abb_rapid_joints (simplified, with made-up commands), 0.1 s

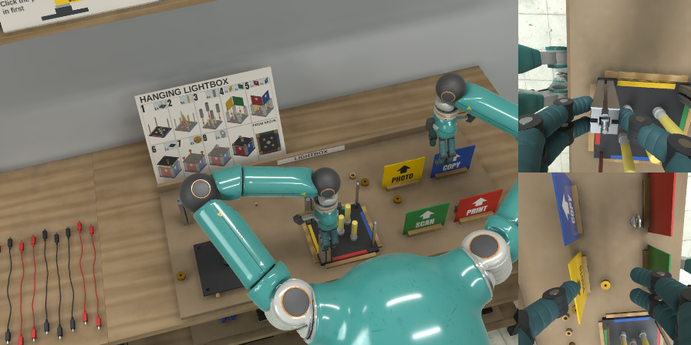R joints 113 84 -51 107 -70 112 57, 459 -278 219, 0 0 -100, -100 3 0, 50, tips 0 -34 146, 12 33 147, -12 33 147. L joints 141 62 -86 134 -65 79 99, 326 81 131, -1 1 -100, 100 1 -1, 21, tips 0 19 145, 12 -19 146, -12 -19 146. Torso joints 362. Base. Camera -558 350 1549, 63 -8 -77, -22 -97 -8
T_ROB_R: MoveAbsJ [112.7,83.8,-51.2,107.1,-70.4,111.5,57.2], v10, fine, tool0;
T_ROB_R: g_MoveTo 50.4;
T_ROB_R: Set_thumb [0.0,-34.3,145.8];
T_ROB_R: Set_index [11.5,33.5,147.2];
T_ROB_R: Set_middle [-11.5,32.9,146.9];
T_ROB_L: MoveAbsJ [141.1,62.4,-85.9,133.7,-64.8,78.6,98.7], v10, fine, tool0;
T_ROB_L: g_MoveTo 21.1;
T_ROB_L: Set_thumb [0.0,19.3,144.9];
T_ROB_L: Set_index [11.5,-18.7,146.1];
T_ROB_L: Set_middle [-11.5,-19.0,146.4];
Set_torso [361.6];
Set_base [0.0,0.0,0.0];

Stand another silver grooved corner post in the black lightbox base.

T_ROB_R: g_MoveTo 50.6;
T_ROB_R: Set_thumb [0.0,-33.7,145.7];
T_ROB_R: Set_index [11.5,33.6,147.2];
T_ROB_R: Set_middle [-11.5,32.8,146.8];
T_ROB_L: MoveAbsJ [141.2,62.5,-85.8,133.6,-64.5,78.7,98.8], v10, fine, tool0;
T_ROB_L: g_MoveTo 25.8;
T_ROB_L: Set_thumb [0.0,22.6,144.9];
T_ROB_L: Set_index [11.5,-21.9,146.2];
T_ROB_L: Set_middle [-11.5,-22.2,146.5];
Set_base [0.0,0.2,0.0];
